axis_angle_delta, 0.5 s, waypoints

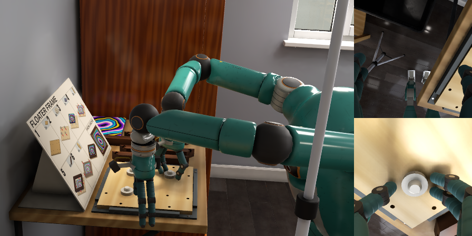R 492 -180 36, -2 -1 -100, 55 -83 0, 47, tips 0 -32 146, 12 32 146, -12 32 147. L 640 100 102, 1 1 -100, 0 -100 -1, 126, tips 0 75 145, 12 -74 147, -12 -74 147. Base. Camera 837 1089 736, -25 -90 -36, -97 25 5

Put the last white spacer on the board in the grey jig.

right position: 0.0 -0.5 2.2; rotation: 0.56 0.81 -0.18 0.1; gripper: 4.6; thumb: 0.0 0.0 0.0; index: 0.0 0.0 0.1; middle: 0.0 0.0 0.0
left position: 0.0 0.0 0.0
